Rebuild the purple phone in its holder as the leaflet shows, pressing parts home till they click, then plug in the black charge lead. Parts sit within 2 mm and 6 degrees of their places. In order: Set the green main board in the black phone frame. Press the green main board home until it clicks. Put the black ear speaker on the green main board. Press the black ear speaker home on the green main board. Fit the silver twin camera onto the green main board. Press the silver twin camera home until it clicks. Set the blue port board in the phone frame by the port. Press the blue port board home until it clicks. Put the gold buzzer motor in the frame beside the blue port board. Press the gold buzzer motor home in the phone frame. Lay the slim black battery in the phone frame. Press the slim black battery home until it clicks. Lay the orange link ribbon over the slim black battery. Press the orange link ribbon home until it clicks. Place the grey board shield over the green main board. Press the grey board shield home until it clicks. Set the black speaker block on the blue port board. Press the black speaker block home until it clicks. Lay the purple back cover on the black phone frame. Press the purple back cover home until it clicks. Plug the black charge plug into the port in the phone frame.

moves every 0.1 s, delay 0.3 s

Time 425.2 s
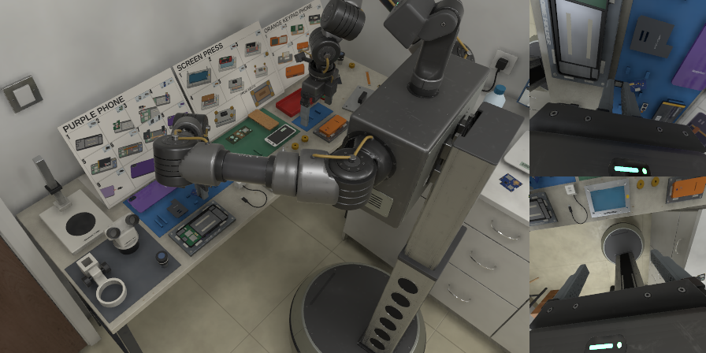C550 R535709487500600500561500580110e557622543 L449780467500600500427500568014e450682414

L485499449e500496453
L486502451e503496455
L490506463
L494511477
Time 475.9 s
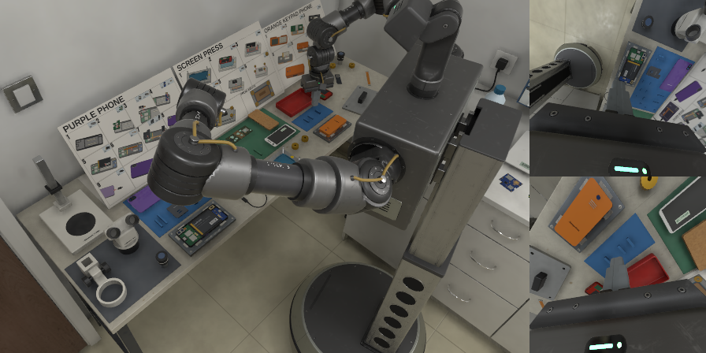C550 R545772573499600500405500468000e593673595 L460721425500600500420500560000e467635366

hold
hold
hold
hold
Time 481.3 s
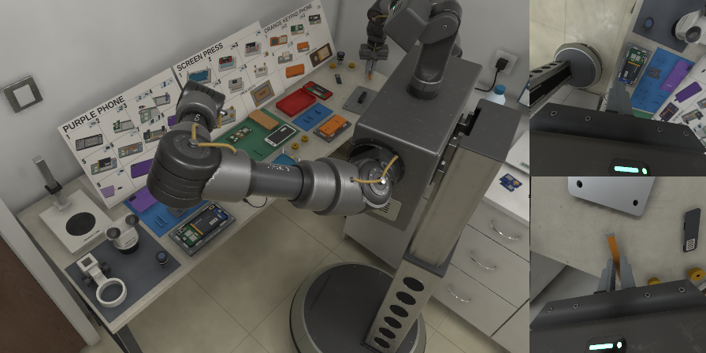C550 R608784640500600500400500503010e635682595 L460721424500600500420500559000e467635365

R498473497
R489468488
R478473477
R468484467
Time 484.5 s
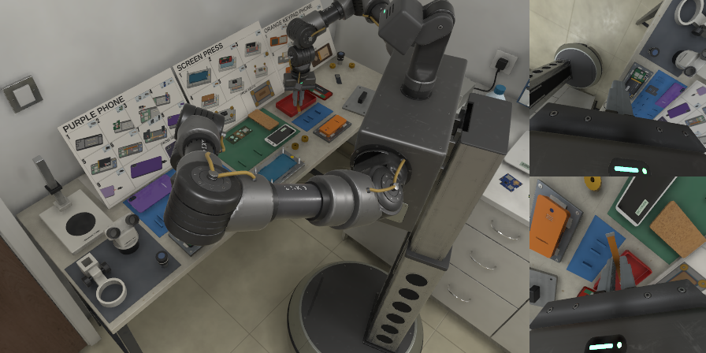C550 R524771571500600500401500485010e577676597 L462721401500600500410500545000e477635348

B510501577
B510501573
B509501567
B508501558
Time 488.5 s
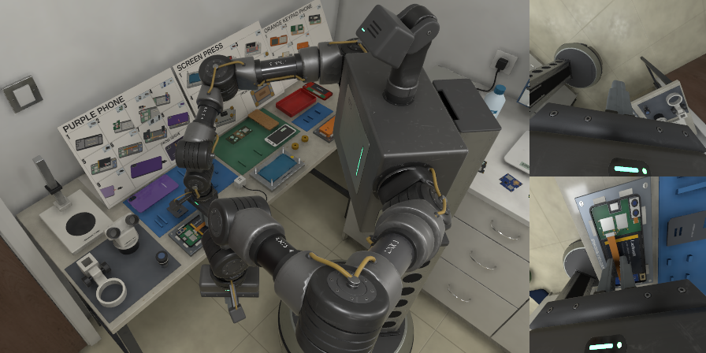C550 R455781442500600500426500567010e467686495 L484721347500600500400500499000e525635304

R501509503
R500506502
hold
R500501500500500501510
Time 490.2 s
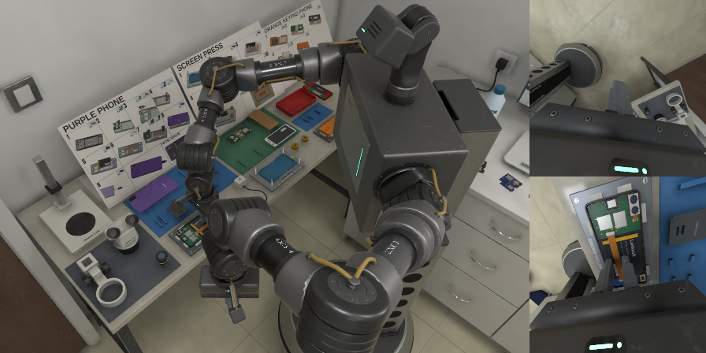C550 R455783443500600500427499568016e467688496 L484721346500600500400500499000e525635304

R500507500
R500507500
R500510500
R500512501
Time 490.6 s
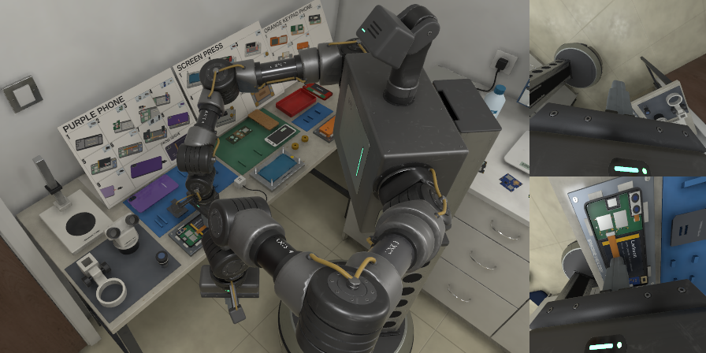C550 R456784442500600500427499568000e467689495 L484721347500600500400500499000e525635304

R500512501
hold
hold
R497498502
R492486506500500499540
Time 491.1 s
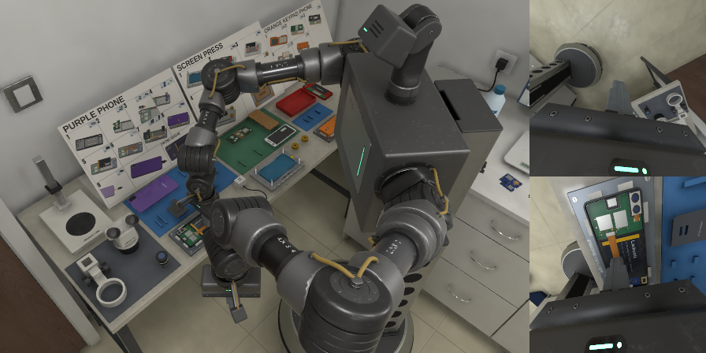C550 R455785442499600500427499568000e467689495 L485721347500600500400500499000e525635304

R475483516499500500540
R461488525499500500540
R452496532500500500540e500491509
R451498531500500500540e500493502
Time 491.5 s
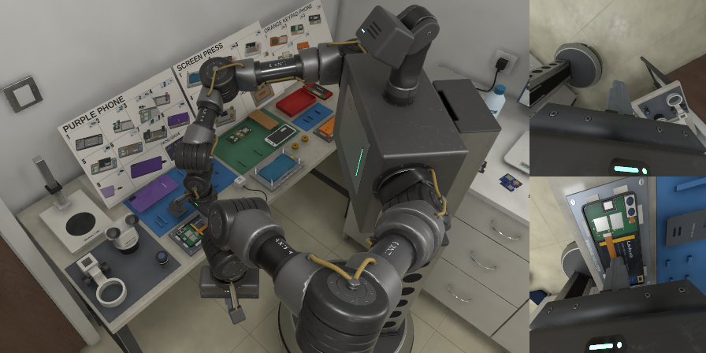C550 R453782444500600500426500568000e467688496 L484721346500600500400500499000e525635304

R456499527500500500540e500497498
R467500521500500500529e500500496
R482500512
hold
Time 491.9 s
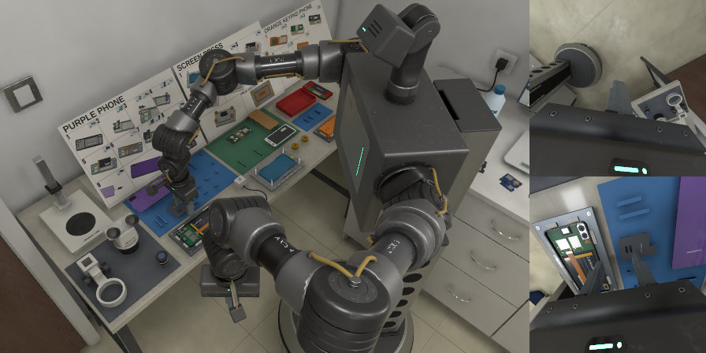C550 R434780455500600500426500568056e467684500 L484721347500600500400500499000e525635304

hold
hold
hold
R503506502
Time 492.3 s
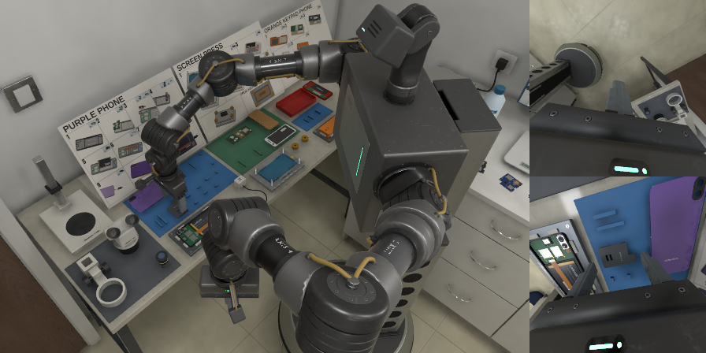C550 R427780459500600500426500568078e467684499 L484721346500600500400500499000e525635304

R506512505
R506516506
R504515505
R501512503
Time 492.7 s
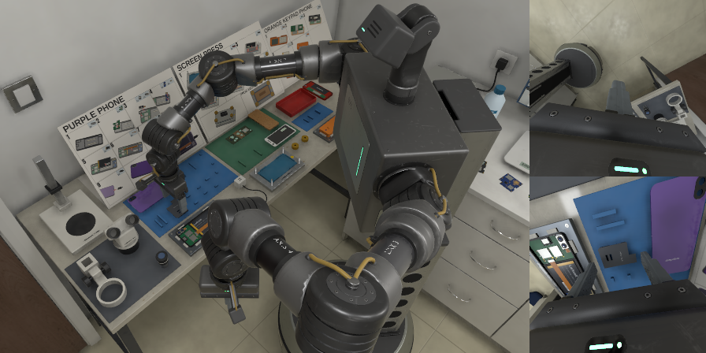C550 R428781459500600500426500568078e467685499 L484721346500600500400500499000e525635304

R501508501
R500504500
hold
R500500500
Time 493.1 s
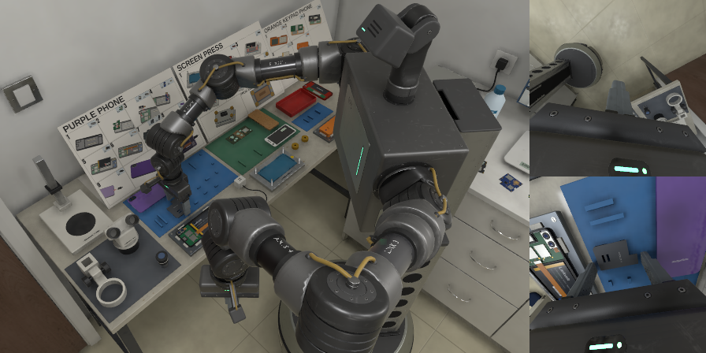C550 R429787461500600500426500568078e467689501 L484721347500600500400500499000e525635304

hold
R500500500500500500481
hold
hold
hold
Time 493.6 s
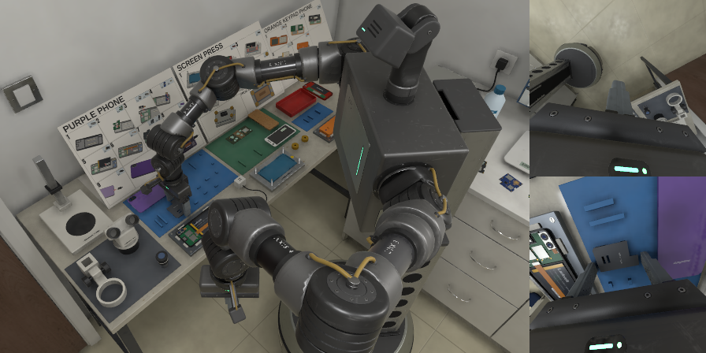C550 R430788461500600500426500568078e467689500 L484721347500600500400500499000e525635304

hold
hold
R500497500
R500492500
R500487500
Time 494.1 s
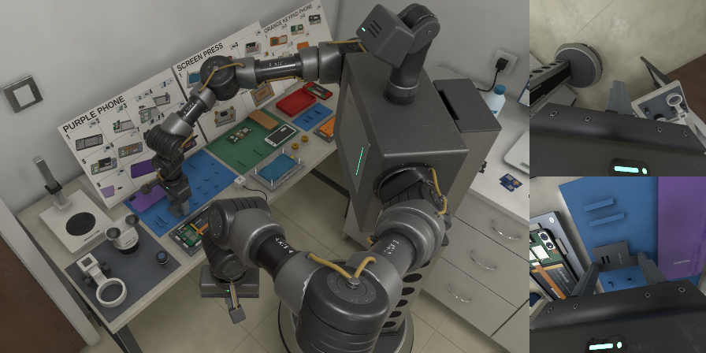C550 R430788461500600500426500568068e467689500 L484721347500600500400500499000e525635304

R500484500
R501487500
R501493500
R500498500
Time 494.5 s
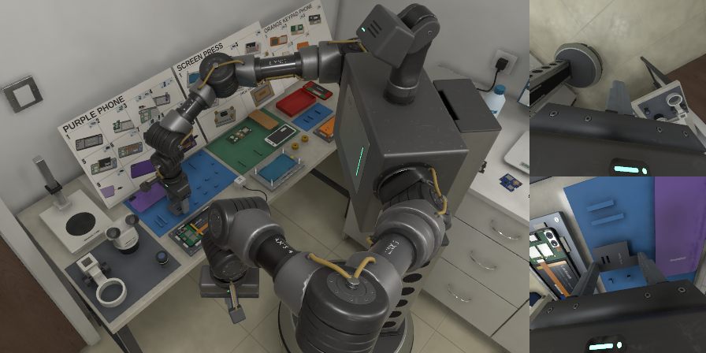C550 R429784461500600500426500568068e467688501 L484721346500600500400500499000e525635304

hold
hold
R505496491
R510493481
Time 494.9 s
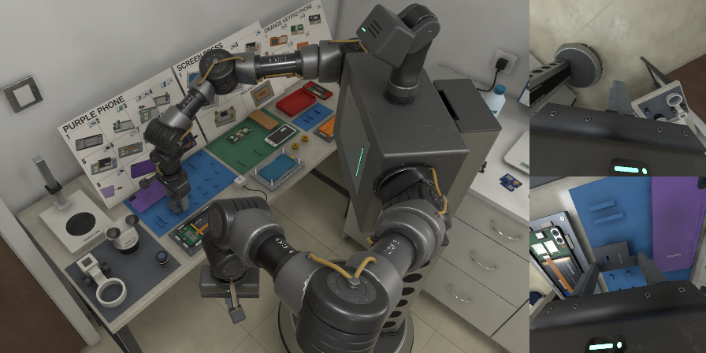C550 R430781461500600500426500568068e467685502 L484721346500600500400500499000e525635304

R517494466
R522498456e501499472
R525500451
R523500453
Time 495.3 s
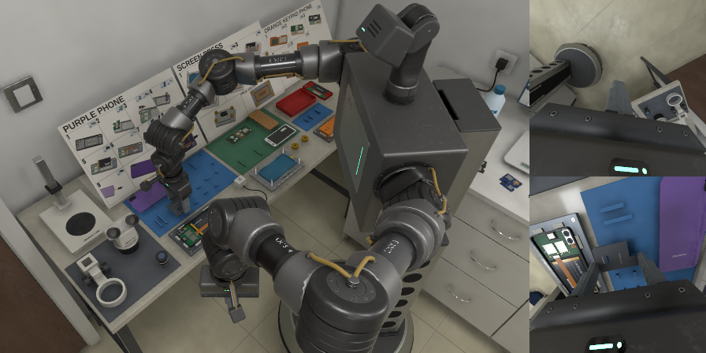C550 R431780458500600500426500568068e467685501 L484721347500600500400500499000e525635304

R518505464
R511510478
R505508491
hold
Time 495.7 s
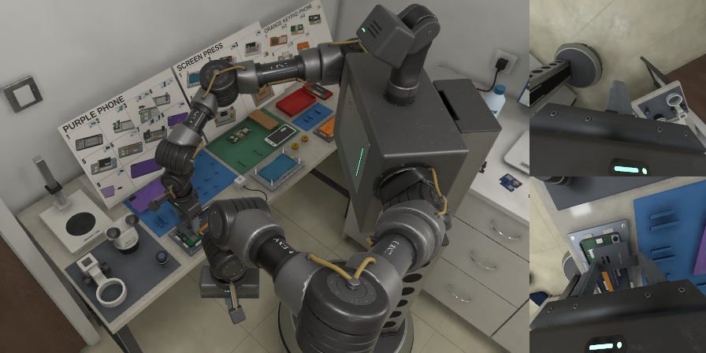C550 R442780438500600500426500568068e468685489 L484721346500600500400500499000e525635304

hold
hold
hold
R500504500
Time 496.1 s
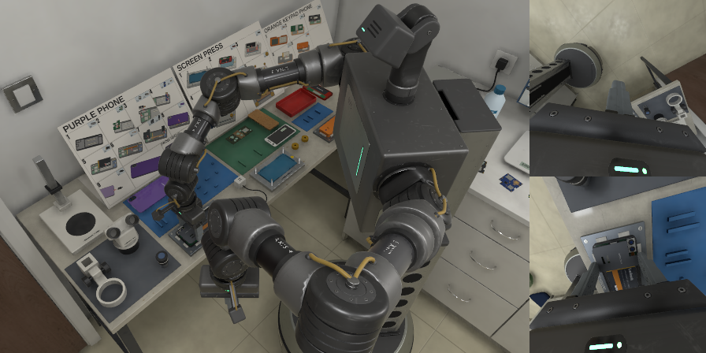C550 R444782434500600500426500568068e469688484 L484721347500600500400500499000e525635304

R500508500500501500500
hold
R500502500500500501510
R500500500500500501506
R500500500500500500500
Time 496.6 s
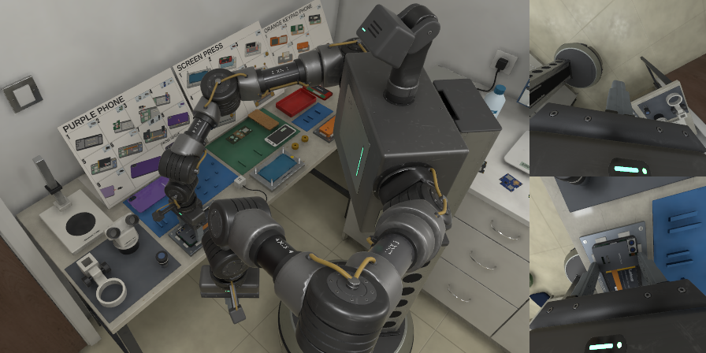C550 R444784434500600500427500568068e469689483 L484721346500600500400500499000e525635304

hold
R500499500
R500497500
R500494500
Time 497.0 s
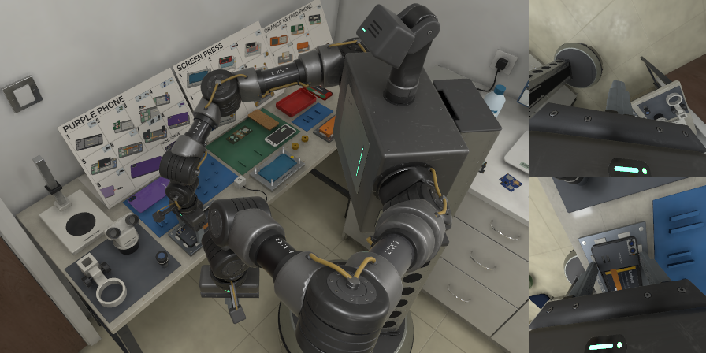C550 R444784434499600500427500568074e469689483 L484721346500600500400500499000e525635304

hold
R500497501
hold
hold
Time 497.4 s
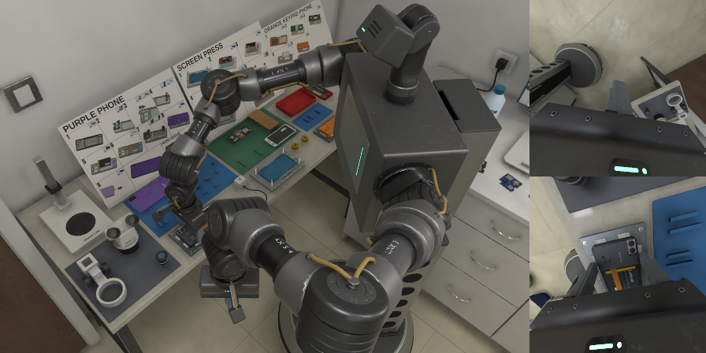C550 R444783434500600500427500568074e469689483 L484721346500600500400500499000e525635304

hold
R500500499500500500460
R500501498500500500460
R499501497500500500460
R499501497
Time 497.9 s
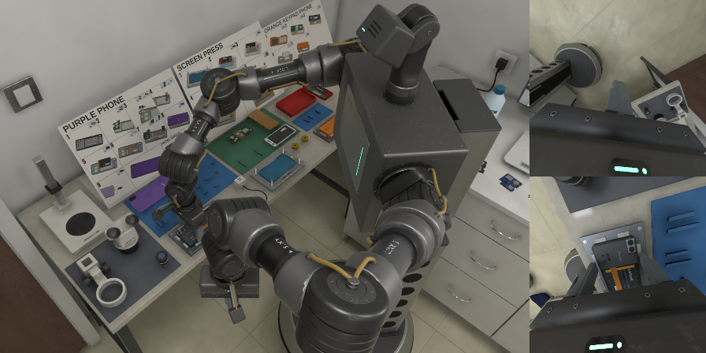C550 R444783435500600500427500568074e469688484 L484721346500600500400500499000e525635304

R499500497500500500460
R499500498500500500460
R498500498500500500468
R499501498
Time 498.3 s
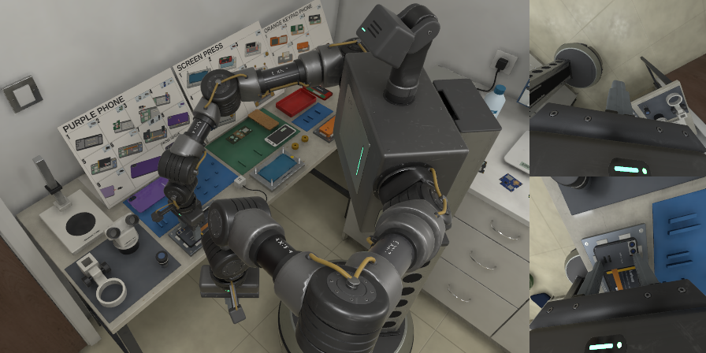C550 R443783433500600500427500568046e469689482 L484721346500600500400500499000e525635304

R499503498
R500505498
R500506499
R500507500
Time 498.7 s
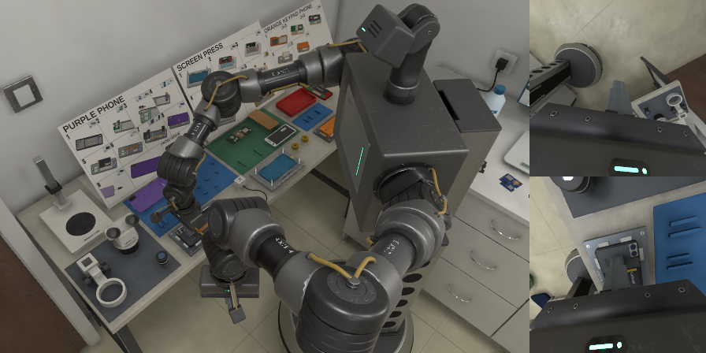C550 R443783433500600500427500568000e470689481 L484721347500600500400500499000e525635304

R500511500
R500513500
R500513500
hold
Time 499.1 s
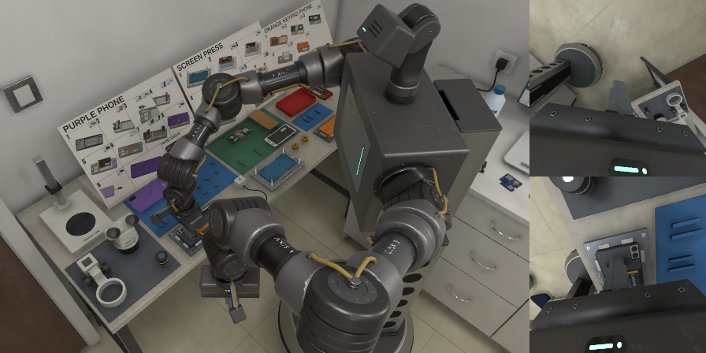C550 R443784432500600500427500568000e470690480 L484721347500600500400500499000e525635304

hold
R501500502
R502488507
R505483524e491483530
R508482542
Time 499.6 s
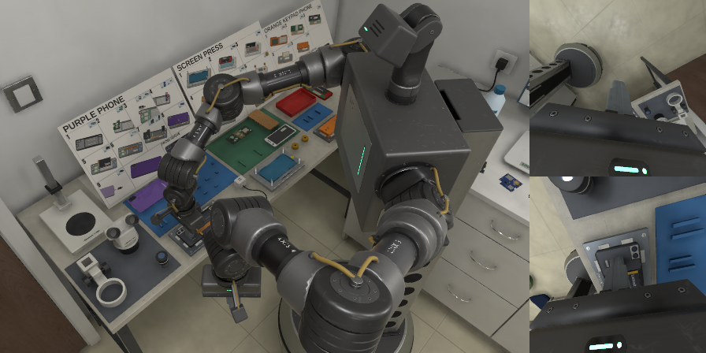C550 R443785432499600500427499568000e470690480 L485721347500600500400500499000e525635304

R512488554
R511492556
R510495556
R510495555
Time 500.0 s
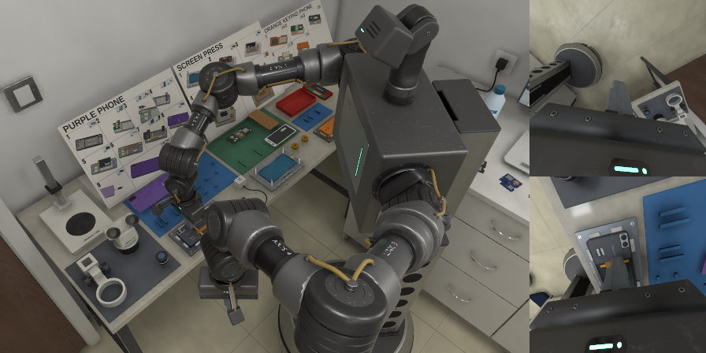C550 R444780440500600500427500568000e467685491 L484721346500600500400500499000e525635304

R511495555e507491553
R512494556
R511494556
R511494557
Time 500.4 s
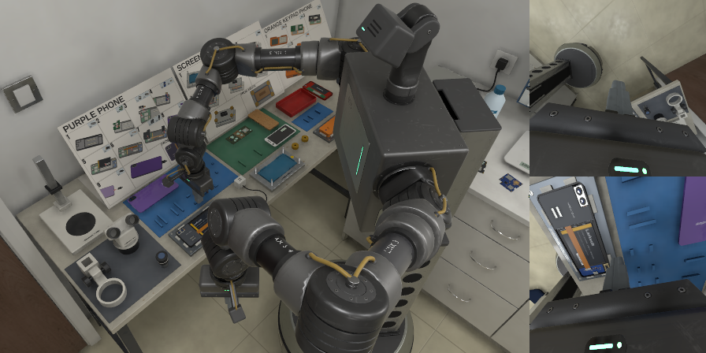C550 R448777463499600500427500568000e467683515 L484721347500600500400500499000e525635304

R511495556
R511495555e522492547
R511495555e524492545
R510494554e526492543
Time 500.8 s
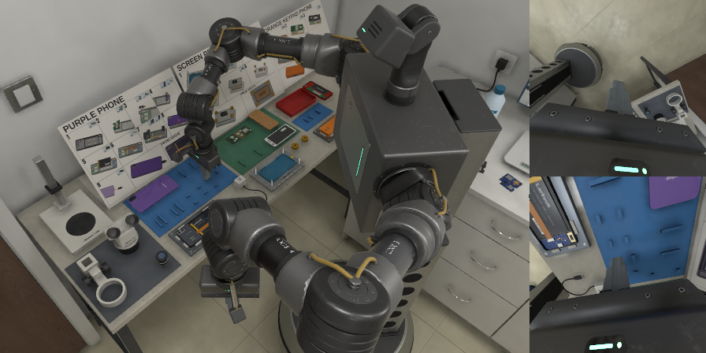C550 R451775482499600500427500568000e472680536 L484721347500600500400500499000e525635304

R509495546e524496536
R507496535e519496527
R504498520
hold
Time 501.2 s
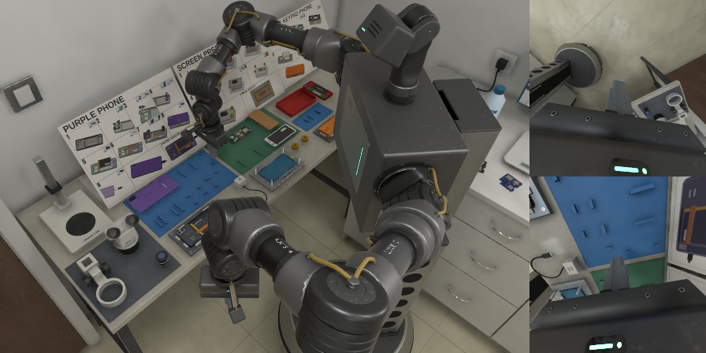C550 R455773504500600500427500568000e481677555 L484721346500600500400500499000e525635304

R500500500
hold
hold
B500500497
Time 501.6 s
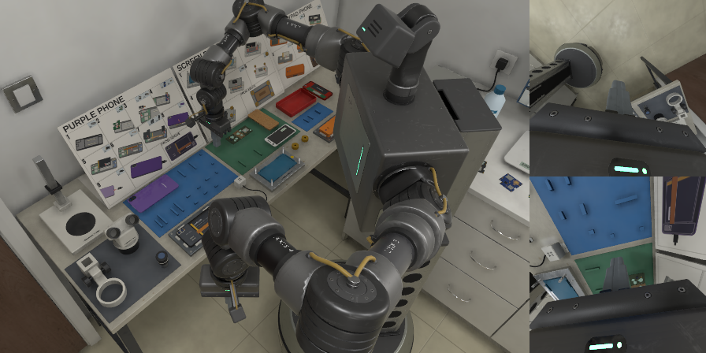C550 R457771517500600500427500568000e487676562 L484721347500600500400500499000e525635304

B499500487
B498500472
R501500502 L500500501 B497500458
L500499503 B496500446
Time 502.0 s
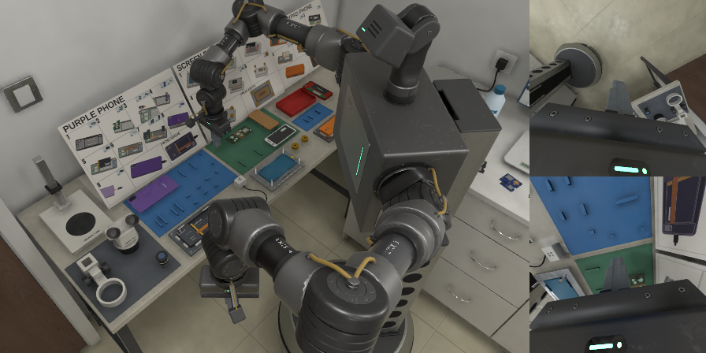C550 R457771517500600500427500568000e487676562 L484721347500600500400500499000e525635304

B495500436
R501500501 L500499502 B494500428
B494500425
B494500424
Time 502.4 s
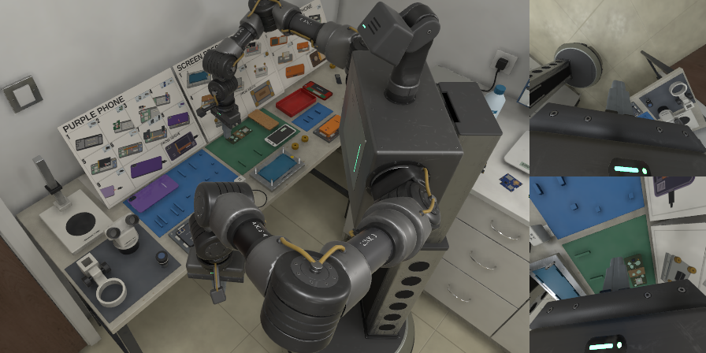C550 R467771531500600500435500576000e502676573 L475721358500600500401500510000e511635312

R501500500 B494500427
B494500432
B495500439
R500499499 B496500449
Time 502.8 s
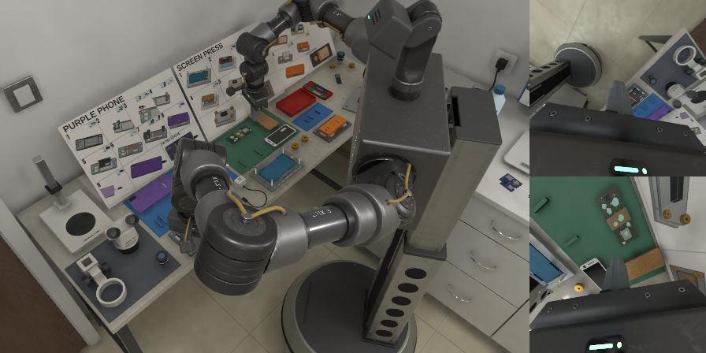C550 R492772554500600500453500588000e535676588 L463721384500600500405500531000e488635331

R499499499 B497500463
B498500479
R498500498 L499501497
R498500498
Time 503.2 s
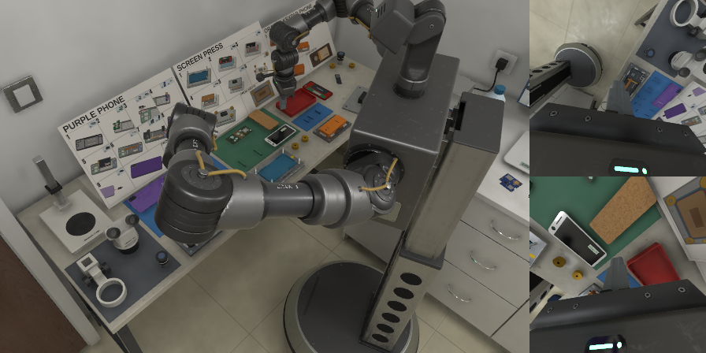C550 R516772569500600500469500595000e565676594 L457721407500600500412500548000e472635350

hold
hold
L501499501
hold
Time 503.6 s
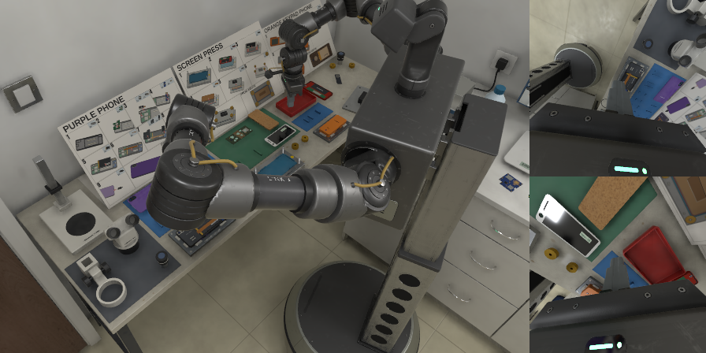C550 R521772571500600500473500596000e570676595 L456721412500600500414500551000e469635354

hold
hold
R509499510500501500540
R519499522500502500540
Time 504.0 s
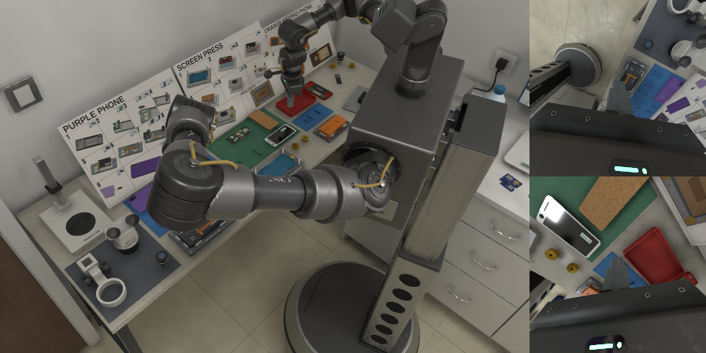C550 R521772571500600500473500596000e570676595 L456721412500600500414500551000e469635354

R530500534500503500540
R535500540500503500540
R537500544500504500540
R537499544500504500540e544497507
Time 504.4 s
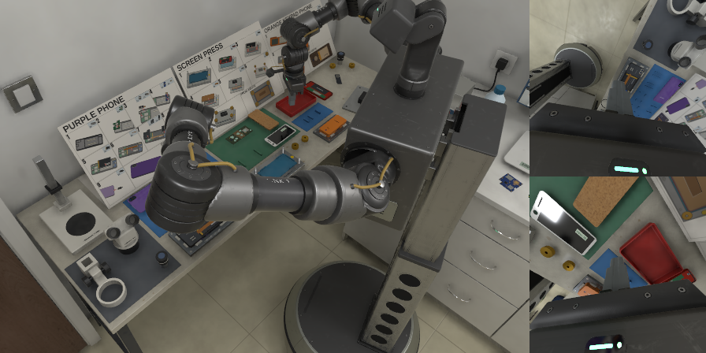C550 R523771573500600500474500596000e575676596 L456721411500600500414500551000e469635354

R537500543500504500538e540497503
R537500543500504500500
R537500543500504500500
R538500544501504500500
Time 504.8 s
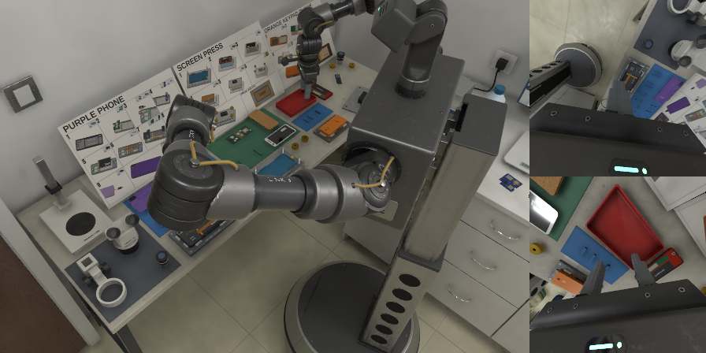C550 R538771592500600500479500598055e592676600 L456721412500600500414500551000e469635354

R538500544501504500500
R537500543501504500500
R537500543500504499500
R536501542500504499500
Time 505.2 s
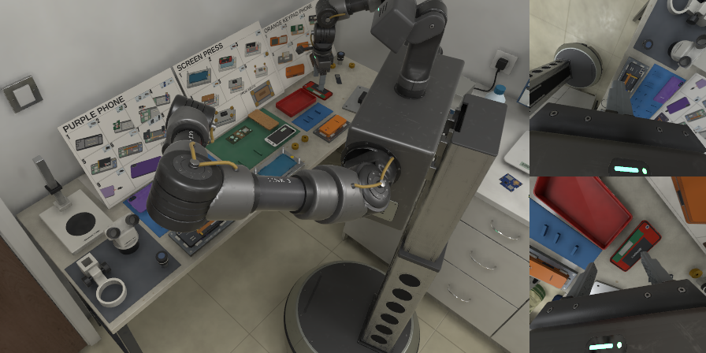C550 R552771610500600500484500599078e606676601 L456721411500600500414500551000e469635354

R532508538500503500500e506501498
R526517530501503500500
R515524518
R506525507
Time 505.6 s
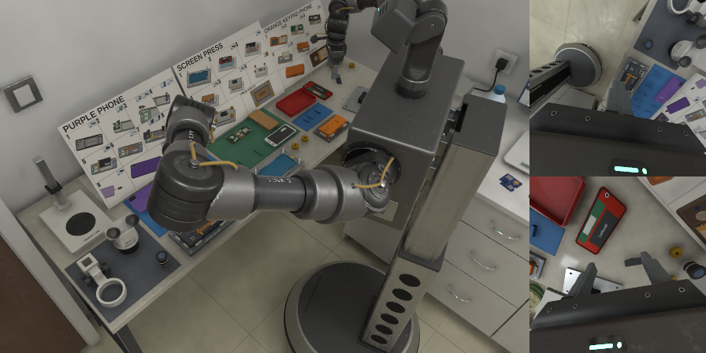C550 R566772628500600499490501599078e614677600 L456721411500600500414500551000e469635354

R500517501
hold
hold
hold
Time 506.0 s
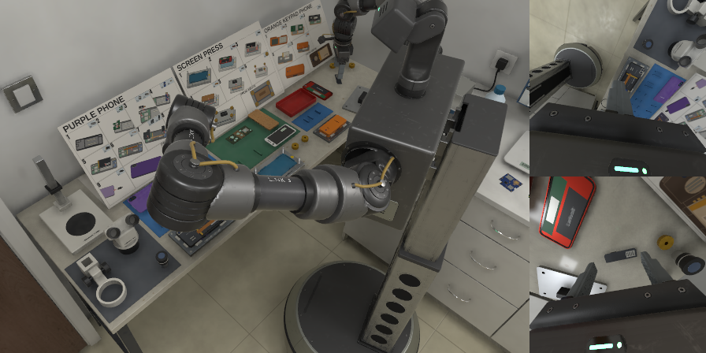C550 R573780636500600500492500600078e612680600 L456721412500600500414500551000e469635354

hold
R504509502
R507518503500499500500
R507521502
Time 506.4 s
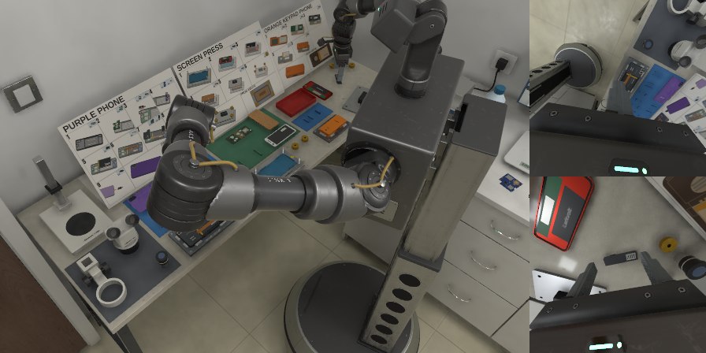C550 R573782636500600500492500600078e612680600 L456721411500600500414500551000e469635354

R503515501
R501508500
hold
hold
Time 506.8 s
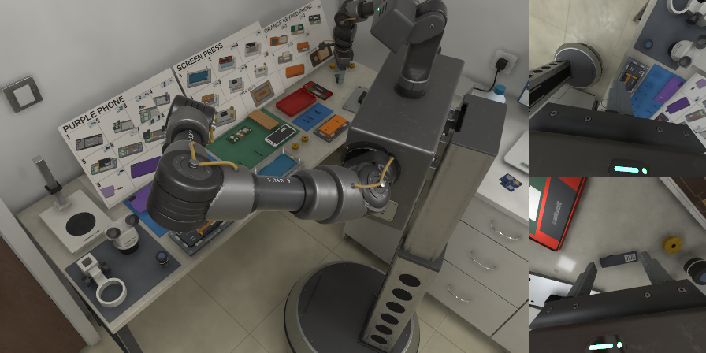C550 R575787637500600500491500600078e611683600 L456721411500600500414500551000e469635354

R500499500500500500481
hold
hold
hold
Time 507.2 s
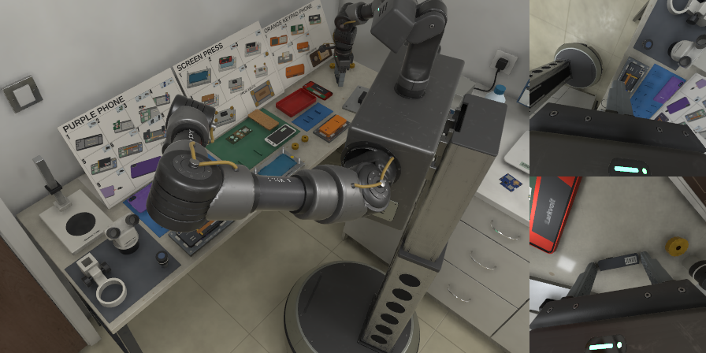C550 R575789637500600500491500600078e610684600 L456721411500600500414500551000e469635354

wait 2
R500499500
R500495500
R500490500
R500486500
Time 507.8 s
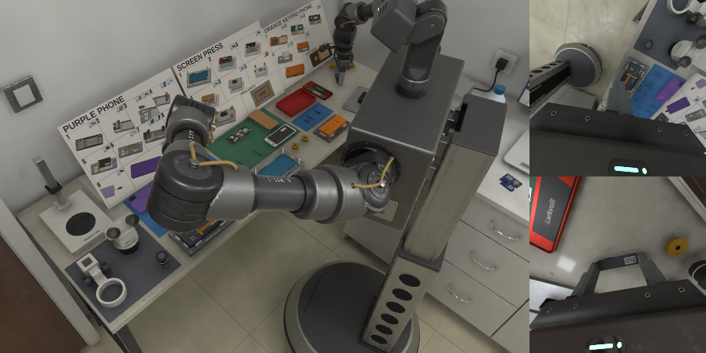C550 R575789637500600500491500600068e610684600 L456721411500600500414500551000e469635354

R500485499
R500489499
hold
hold
